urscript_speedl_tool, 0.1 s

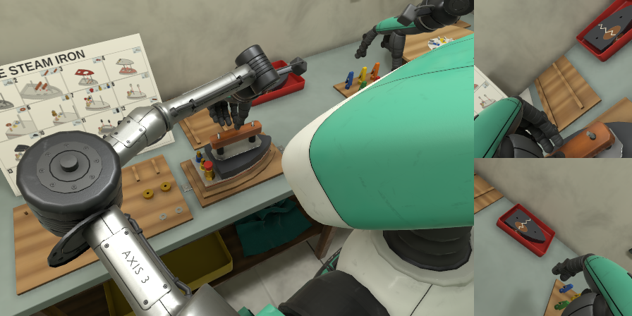R 322 413 652, 0 100 1, -45 -1 89, 96, tips 15 -12 123, 24 106 124, 6 106 125, -10 40 66, -21 40 59. L -13 496 552, -4 100 -5, 45 -3 -89, 5, tips 15 -38 123, 21 -59 125, 4 -59 124, -12 -61 122, -27 -63 109. Base. Camera 655, -1 75 67, 100 2 0

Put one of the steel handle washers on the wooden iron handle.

speedl(in_tool([0.000, 0.000, 0.000, 0.00, 0.00, 0.00]), a=5) # right
rq_move(0) # right
set_thumb([0.000, 0.000, 0.000]) # right
set_index([0.000, 0.000, 0.000]) # right
set_middle([0.000, 0.000, 0.000]) # right
set_ring([0.000, 0.000, 0.000]) # right
set_little([0.000, 0.000, 0.000]) # right
speedl(in_tool([0.001, -0.009, 0.010, 0.01, -0.09, 0.00]), a=5) # left
rq_move(222) # left
set_thumb([0.000, 0.000, 0.000]) # left
set_index([0.000, 0.000, 0.000]) # left
set_middle([0.000, 0.000, 0.000]) # left
set_ring([0.000, 0.000, 0.000]) # left
set_little([0.000, 0.000, 0.000]) # left
set_base([0.000, 0.000, 0.00])
